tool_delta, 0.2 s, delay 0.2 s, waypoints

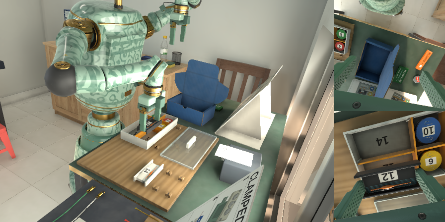R -20 430 772, 0 100 1, 50 0 87, 87. L 67 182 1142, 0 100 0, 43 0 90, 110. Camera 519, 4 44 90, 100 -10 0

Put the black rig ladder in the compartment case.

R499499509500500500490 L500499499
